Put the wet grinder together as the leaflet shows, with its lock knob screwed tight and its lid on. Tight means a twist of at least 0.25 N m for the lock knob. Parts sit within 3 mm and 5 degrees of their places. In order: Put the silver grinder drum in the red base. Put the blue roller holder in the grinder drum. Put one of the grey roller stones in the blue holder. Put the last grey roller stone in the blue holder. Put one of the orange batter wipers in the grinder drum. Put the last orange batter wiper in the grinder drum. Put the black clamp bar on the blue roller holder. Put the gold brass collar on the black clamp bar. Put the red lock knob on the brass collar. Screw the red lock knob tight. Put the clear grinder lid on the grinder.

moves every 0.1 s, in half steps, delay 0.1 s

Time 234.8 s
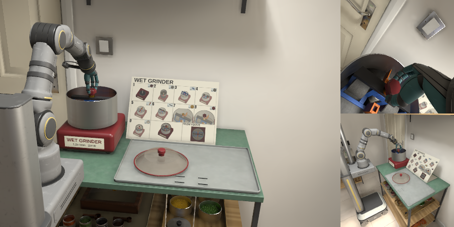C522 R420621603499600499527501596036t512513604i520562606m505563605e412549502

R500498500501588497500t504535488i498482495m499483494
R501498502501590497500i498482495m499483494
R503498501501592497500t507534487i497480494m500481493
R503498501501592497500t509534487
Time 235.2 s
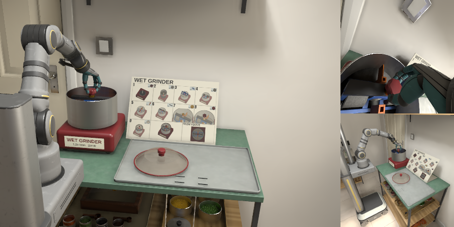C522 R419621603499600499567502574031t508517604i521560605m505562605e404551506

R502498499501592497500m499481493
R502498499501592497500
R502498499499590498500t512535486
R501498497499574498500
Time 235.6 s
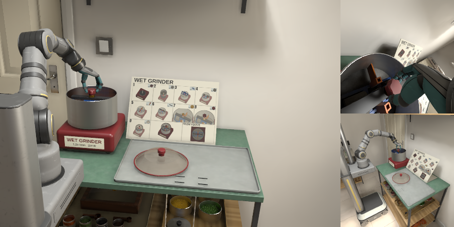C522 R420621603499600499594501534031t506517604i521559605m506562605e398557513

R501498497500556500500t515535486i497483495
R501498494500542500500
R502498499500498500500
R502498496
